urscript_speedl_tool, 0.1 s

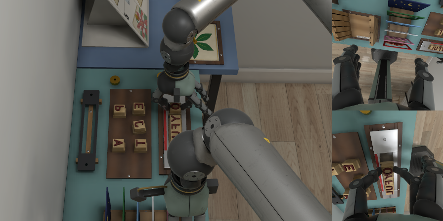R 81 1166 779, 5 100 0, 100 -5 2, 21, tips 0 -21 144, 23 81 144, 0 18 146, -23 87 142. L 76 964 397, 0 100 0, -9 0 100, 126, tips 0 76 145, 23 -74 147, 0 -74 147, -23 -74 147. Base. Camera 1214, 4 84 55, 100 -5 0

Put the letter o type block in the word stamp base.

speedl(in_tool([0.000, 0.000, 0.000, 0.00, 0.00, 0.00]), a=5) # right
rq_move(242) # right
set_thumb([0.000, -0.010, 0.000]) # right
set_index([0.000, 0.000, 0.000]) # right
set_middle([0.000, 0.000, 0.000]) # right
set_ring([0.000, 0.000, 0.000]) # right
speedl(in_tool([0.000, 0.000, 0.000, 0.00, 0.00, 0.00]), a=5) # left
rq_move(0) # left
set_thumb([0.000, 0.000, 0.000]) # left
set_index([0.000, 0.000, 0.000]) # left
set_middle([0.000, 0.000, 0.000]) # left
set_ring([0.000, 0.000, 0.000]) # left
set_base([0.000, 0.000, 0.00])
